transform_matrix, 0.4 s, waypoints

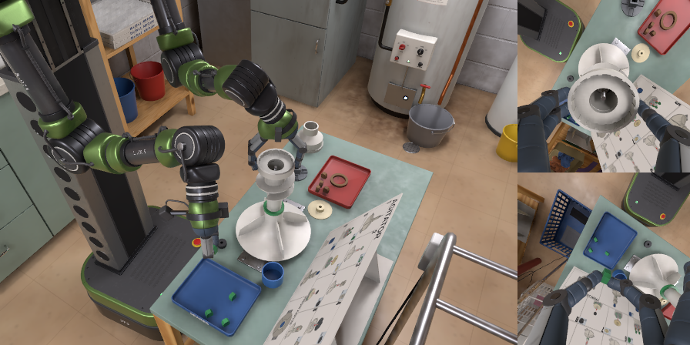R 517 -278 1002, 0 0 -100, -49 87 0, 50, tips 0 -11 145, 12 103 128, -12 11 145. L 558 -12 1032, 0 0 -100, 92 40 0, 87, tips 0 52 145, 12 -52 146, -12 -51 146. Base. Camera 814 -680 1722, -29 64 -71, 91 41 0
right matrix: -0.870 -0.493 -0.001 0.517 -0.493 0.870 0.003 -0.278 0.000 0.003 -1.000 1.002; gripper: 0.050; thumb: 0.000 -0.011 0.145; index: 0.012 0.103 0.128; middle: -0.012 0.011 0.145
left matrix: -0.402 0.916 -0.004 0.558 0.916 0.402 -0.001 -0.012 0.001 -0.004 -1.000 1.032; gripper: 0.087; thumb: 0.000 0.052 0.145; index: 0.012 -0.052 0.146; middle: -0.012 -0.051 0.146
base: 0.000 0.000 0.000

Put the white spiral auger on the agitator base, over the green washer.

right gripper: 0.036; thumb: 0.000 -0.006 0.144; middle: -0.012 0.003 0.142
left matrix: -0.402 0.916 -0.004 0.557 0.916 0.402 -0.001 -0.012 0.000 -0.004 -1.000 0.970; gripper: 0.072; thumb: 0.000 0.042 0.145; index: 0.012 -0.045 0.146; middle: -0.012 -0.041 0.147
